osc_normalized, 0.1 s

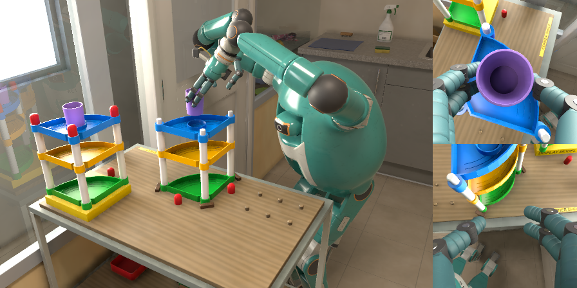R 382 -66 322, 48 32 -82, 57 -82 1, 45, tips 0 -32 146, 12 31 147, -12 31 146. L 519 67 337, 44 -35 -82, -63 -78 -1, 47, tips 0 33 145, 12 -32 147, -12 -31 147. Base. Camera 891 1166 759, -33 -83 -45, -93 38 -2

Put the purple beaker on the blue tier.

[0.000, 0.000, 0.000, 0.000, 0.000, 0.000, 0.27, 0.000, 0.000, 0.000, 0.000, 0.000, 0.000, 0.000, 0.000, 0.000, 0.000, 0.000, 0.000, 0.000, 0.000, 0.000, 0.49, 0.000, 0.000, 0.000, 0.000, 0.000, 0.000, 0.000, 0.000, 0.000, 0.000, 0.000, 0.000]
